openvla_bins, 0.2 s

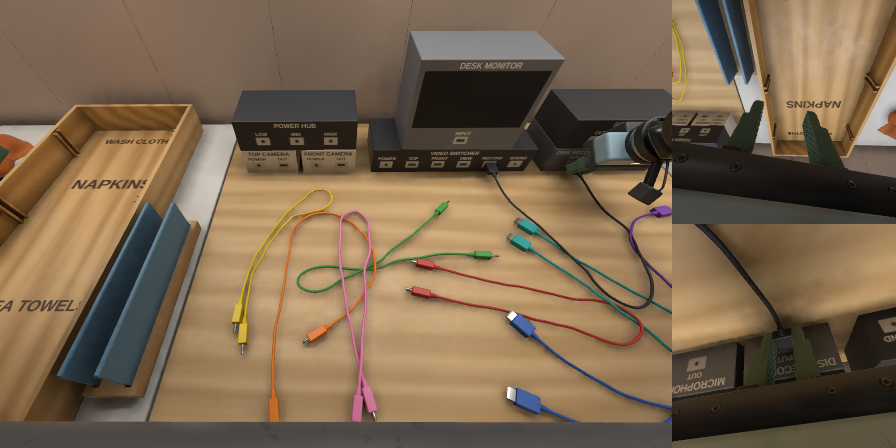R 495 -113 581, 1 10 99, -100 0 1, 19. L -391 -82 305, 7 38 92, -97 -21 16, 45. Base. Head 0 53. Camera 428, 0 -60 -80

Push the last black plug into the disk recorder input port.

126 135 118 125 129 128 0 128 128 128 128 128 128 105 128 128 128 128 128
